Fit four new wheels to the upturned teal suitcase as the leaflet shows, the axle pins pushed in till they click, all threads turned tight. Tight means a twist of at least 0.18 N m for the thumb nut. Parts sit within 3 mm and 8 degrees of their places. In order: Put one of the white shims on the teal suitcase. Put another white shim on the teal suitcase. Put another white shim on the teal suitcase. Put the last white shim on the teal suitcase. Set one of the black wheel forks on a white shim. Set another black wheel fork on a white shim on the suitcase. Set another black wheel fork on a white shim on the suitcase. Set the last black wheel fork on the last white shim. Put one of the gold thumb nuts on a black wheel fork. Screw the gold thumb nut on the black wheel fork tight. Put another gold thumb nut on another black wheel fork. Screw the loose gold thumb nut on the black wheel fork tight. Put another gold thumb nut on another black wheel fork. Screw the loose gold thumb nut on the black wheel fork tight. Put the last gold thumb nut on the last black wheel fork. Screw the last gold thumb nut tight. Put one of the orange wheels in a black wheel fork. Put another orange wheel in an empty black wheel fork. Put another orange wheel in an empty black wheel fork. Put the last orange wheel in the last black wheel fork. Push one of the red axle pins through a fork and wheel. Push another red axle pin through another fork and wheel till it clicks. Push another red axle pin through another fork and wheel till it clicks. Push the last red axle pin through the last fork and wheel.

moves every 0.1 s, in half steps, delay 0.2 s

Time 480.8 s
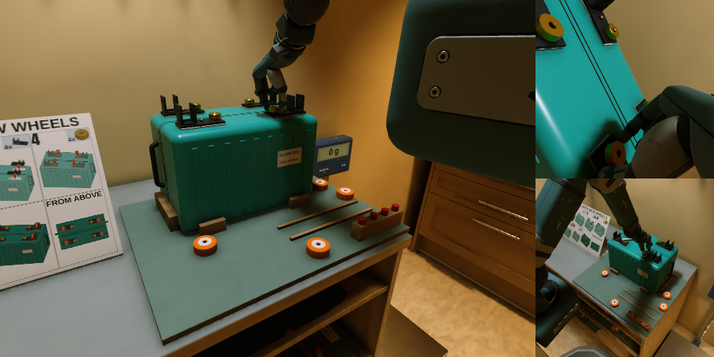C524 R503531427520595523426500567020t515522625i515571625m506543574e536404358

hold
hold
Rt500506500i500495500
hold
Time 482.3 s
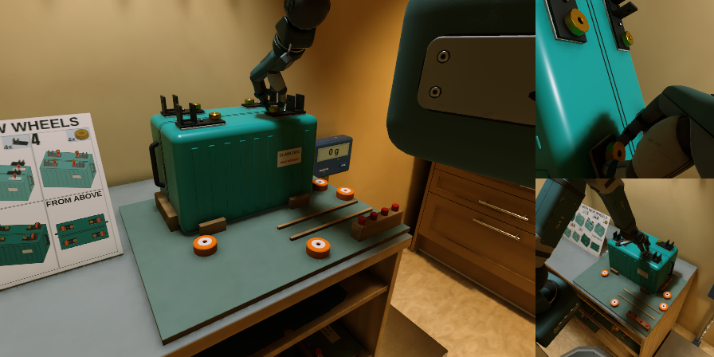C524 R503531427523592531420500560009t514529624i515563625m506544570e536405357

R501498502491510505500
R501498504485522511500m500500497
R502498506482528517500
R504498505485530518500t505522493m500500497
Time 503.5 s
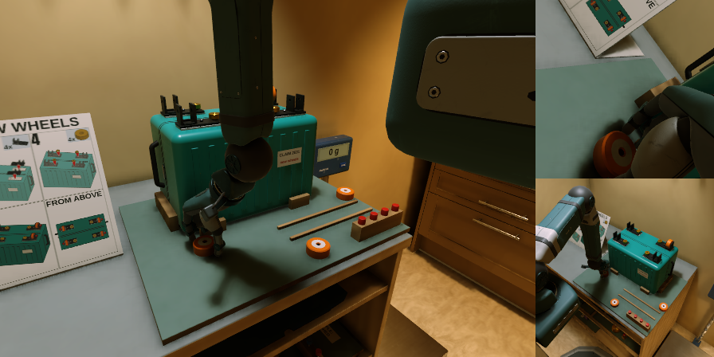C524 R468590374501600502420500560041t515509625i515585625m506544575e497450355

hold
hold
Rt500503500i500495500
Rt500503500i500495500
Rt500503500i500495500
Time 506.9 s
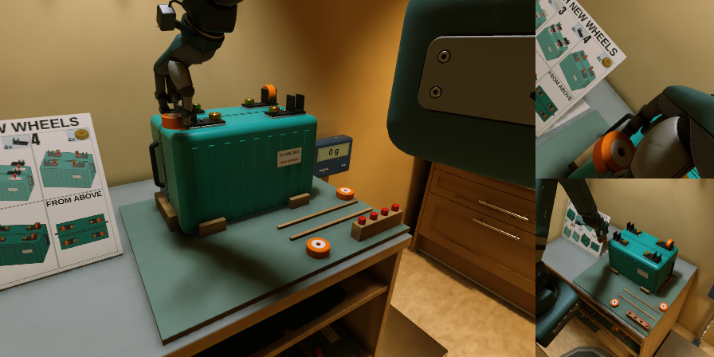C524 R457523382493600496429498570029t515516624i515574626m507545565e521398337

R454472594496516506500
R455484598496516506500
R457494597496516506500
R460500594497514505500
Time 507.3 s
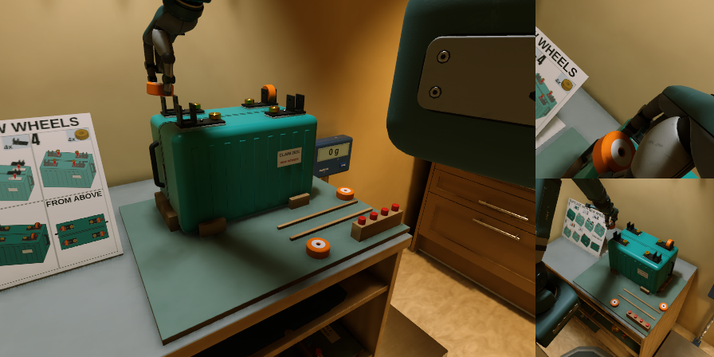C524 R446515399490599493437499578029t515516624i515574626m507545565e519403343

R465506584497512505500
R473512570499510503500
R483512548499506503500
hold
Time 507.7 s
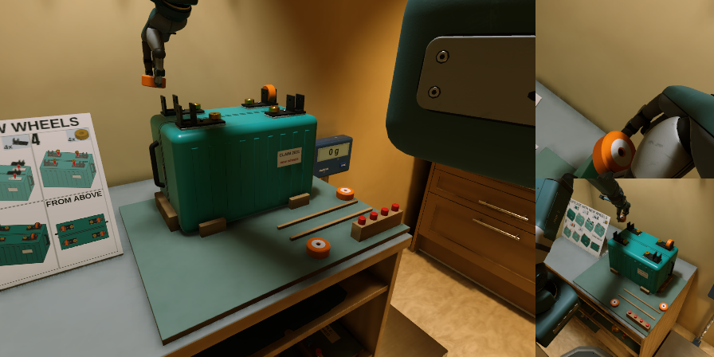C524 R437515418486599491445500584029t515516624i515574626m507545565e514414351

hold
R502498499
hold
R501508504501502502500
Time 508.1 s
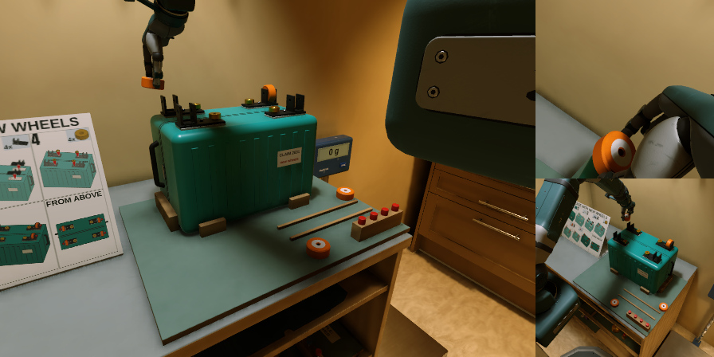C524 R436516422485598491447500585029t515516624i515574626m507545565e513416353

R506520504
R504524501499504503500
R497518497
R492514496
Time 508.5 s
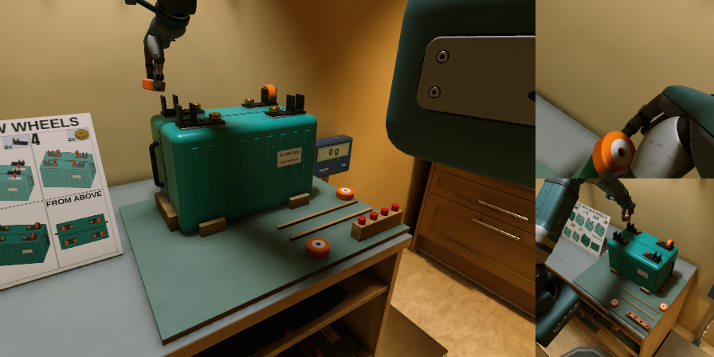C524 R436519423484598491448499585029t515516624i515574626m507545565e513417354

R493514498
R497516499
R499516498
R502514499500500500500
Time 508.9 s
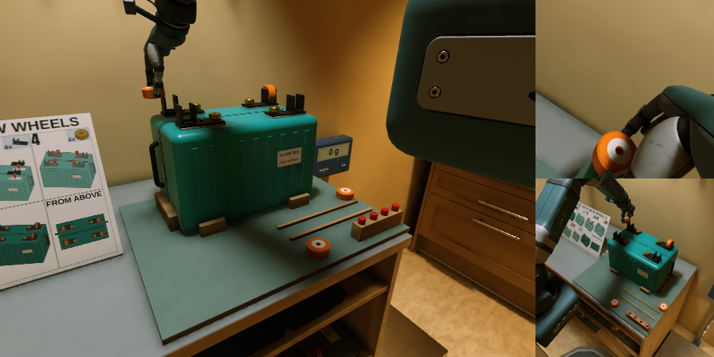C524 R435522422483598491449499586029t515516624i515574626m507545565e512419354

R503512501
R505512503
R506512504
R508510504499500498500
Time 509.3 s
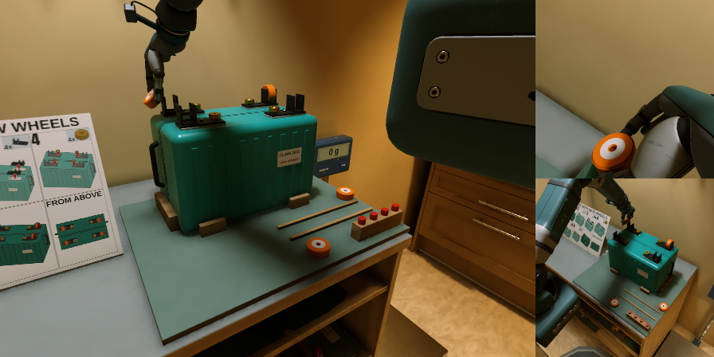C524 R435525422483598491449499586029t515516624i515574626m507545565e511421355

R508506504
R505502503
hold
R500496500
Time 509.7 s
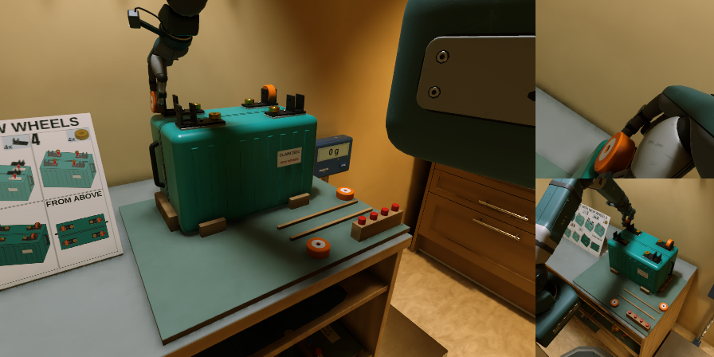C524 R437527423484598491449500586029t515516624i515574626m507545565e511421356

R497492499
R497480497
R497468497
R499460498
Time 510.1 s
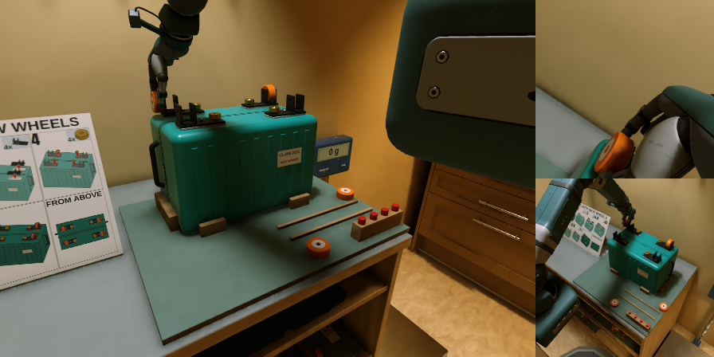C524 R436526423484598490449500586029t515516624i515574626m507545565e512420355

R503458501
R511464507502500499500
R522474514501500497500
R529488518501500496500
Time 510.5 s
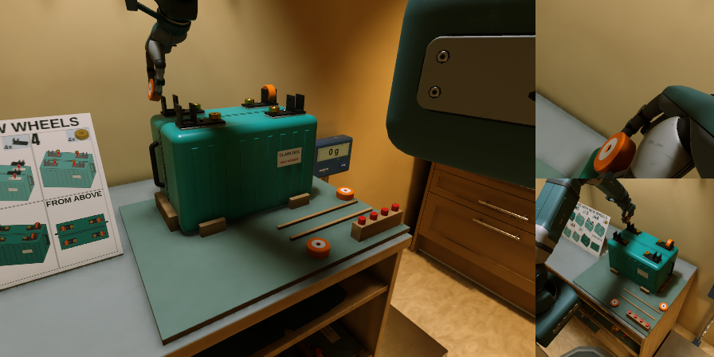C524 R437518423484598491449500586029t515516624i515574626m507545565e514416353

R532498519503500495500
R526502514
R513502508
hold
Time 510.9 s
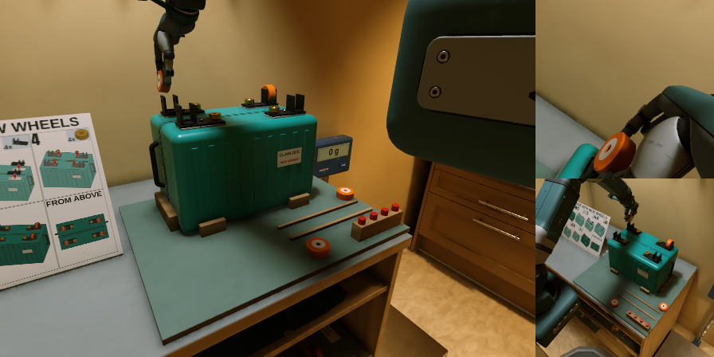C524 R442516426487599492449500586029t515516624i515574626m507545565e516414354

hold
hold
R502504499
R502510499
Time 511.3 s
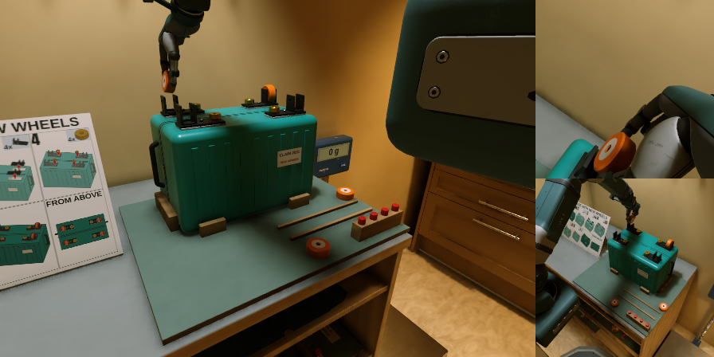C524 R443516427487599492449500586029t515516624i515574626m507545565e517414354

R501516502
R501516502
R498510501
R497508497
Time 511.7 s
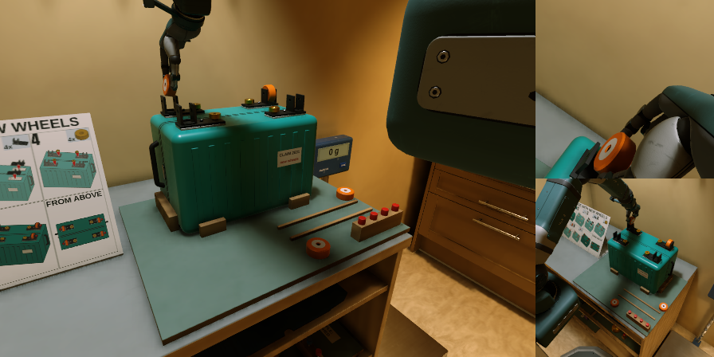C524 R443519427487599492449500586029t515516624i515574626m507545565e516416355

R497506497
R497508497
R497512499
R497516499
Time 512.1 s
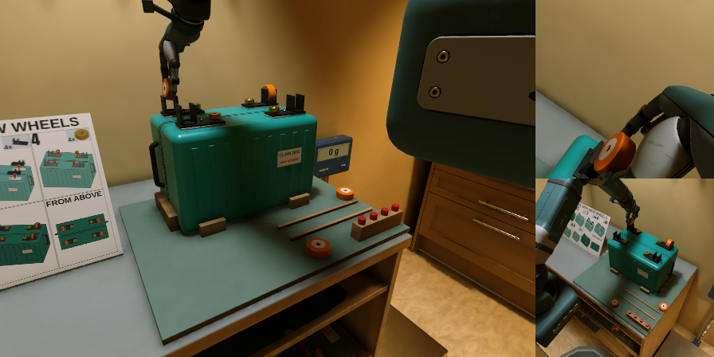C524 R443521427487599492449500586029t515516624i515574626m507545565e515417355

R499516498
R500516500
R500518500
R500518500
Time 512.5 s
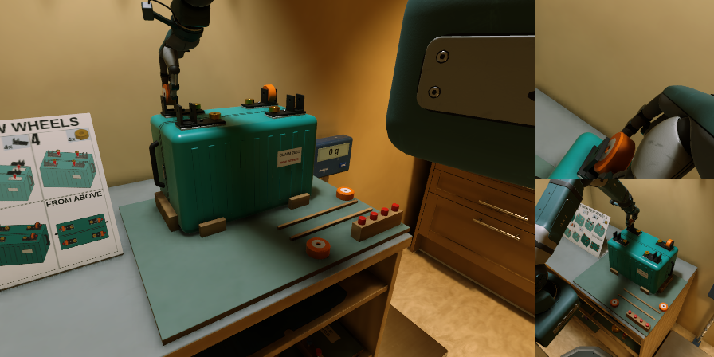C524 R443524426487599492449500586029t515516624i515574626m507545565e514419356

R500512500
hold
hold
hold
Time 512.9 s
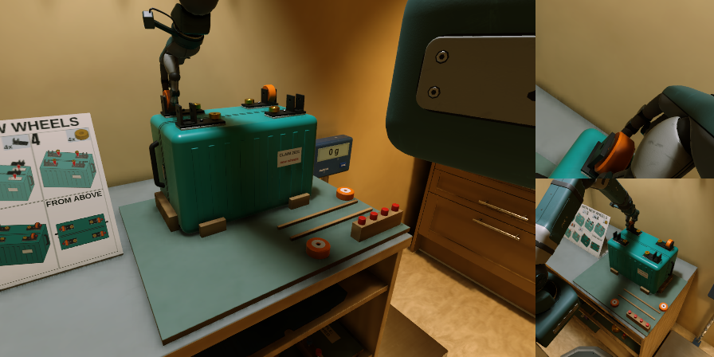C524 R442527426487599492449500586029t515516624i515574626m507545565e514420357

Rt500503500i500496500
Rt500501500i500499500
Rt500498500i500502500
Rt500496500i500504500
Rt500492500i500510500m500499502
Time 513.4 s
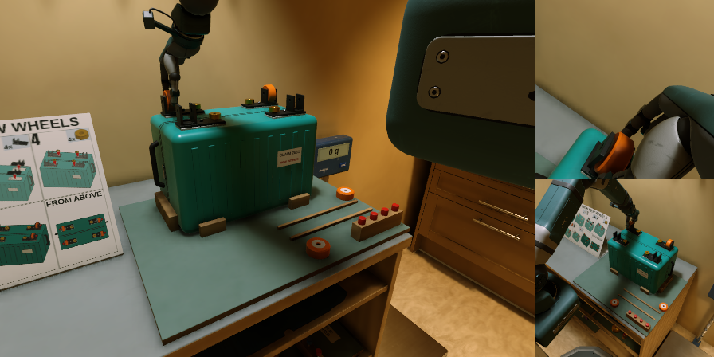C524 R443527426487599492449500586030t515515624i515575626m507545565e514420357

Rm500499505
Rt500497500i500505500m500500506
Rm500500506
Rt500501500m500500504
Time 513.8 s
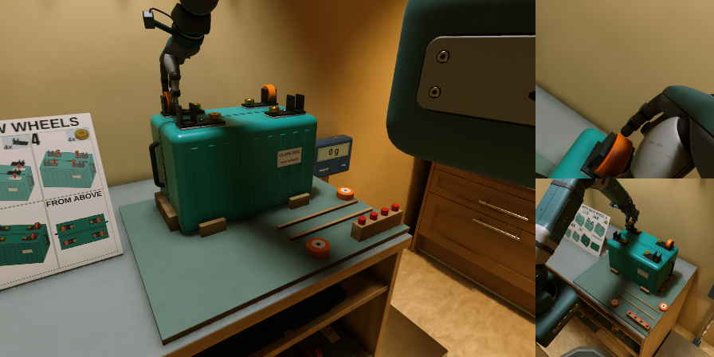C524 R443526426487599492449500586041t515508624i515584626m507544568e514420357

Rm500499503
hold
hold
R511460494t500499500i500501500
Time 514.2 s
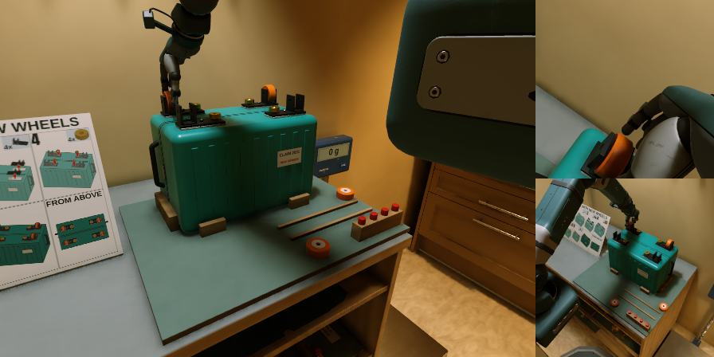C524 R443526426487599492449500586040t515509624i515584626m507543574e514420357

R525426485503500501500
R554434465504500501500
R579472446504500501500
R587502439506500498500
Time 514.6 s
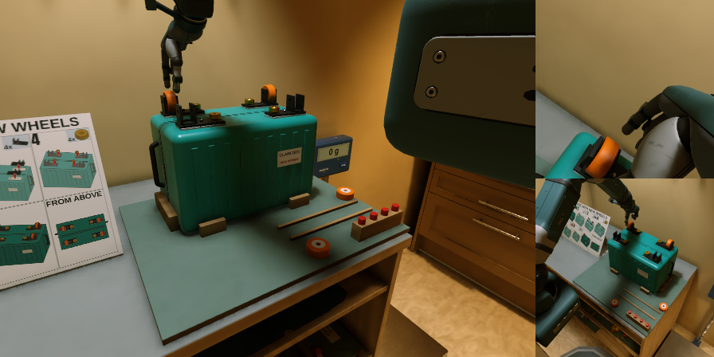C524 R448516423486599494449498586041t515508624i515585626m507543574e519410352

R589516438506498498500
R588526436503498497500
R586530437503500497500
R584536438503500497500
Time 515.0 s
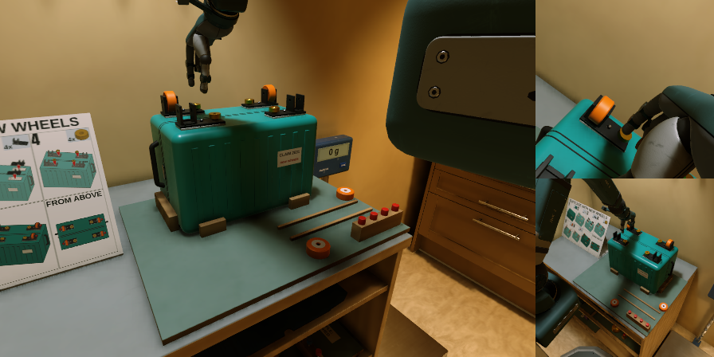C524 R467518410487599498448495585041t515508624i515585626m507543574e527400346

R583540440503500497500
R581546441503500495500
R578552444503500495500
R576558449500500494500
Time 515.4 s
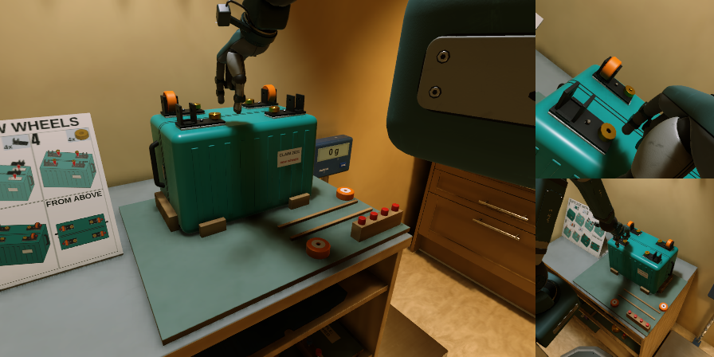C524 R484526398489599501448493585041t515508624i515585626m507543574e531397345

R573564454500502494500
R572572457500502494500
R569578460500502494500
R566582465499502492500
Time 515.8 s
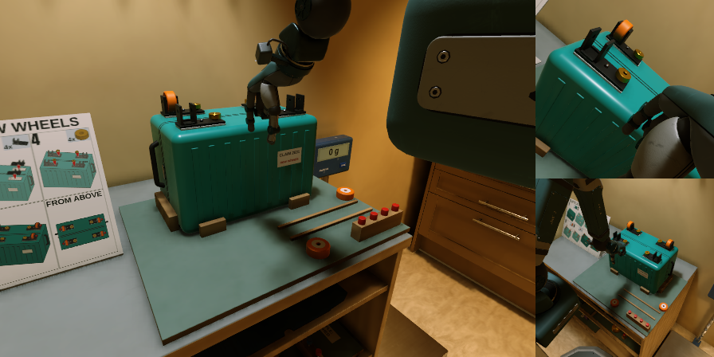C524 R500540388493600502449494586041t515508624i515585626m507543574e530402352

R563584468499502492500
R563584468499504492500
R561584467500504494500
R557584468500504494500
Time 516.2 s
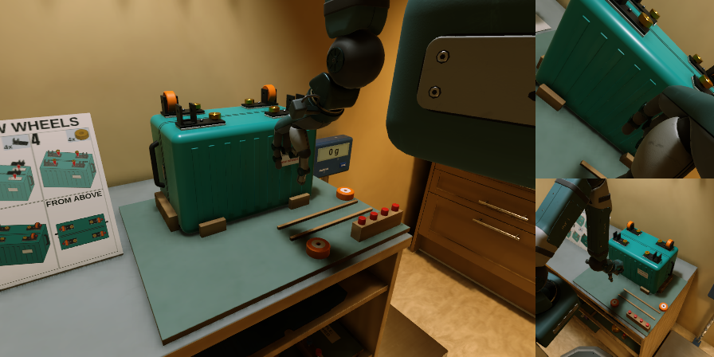C524 R514557380498600502450497587041t515508624i515585626m507543574e527418365

R551586470498504494500
R540580476499504496500
R526570485
R515542493
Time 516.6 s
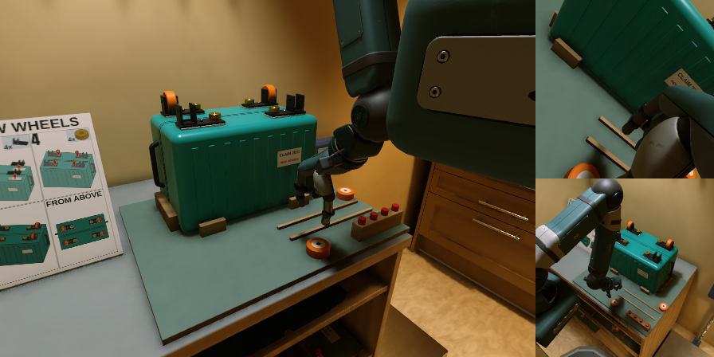C524 R524575374502600502453500588041t515508624i515585626m507543574e527439376

R506514498500500500500
hold
hold
R500518500
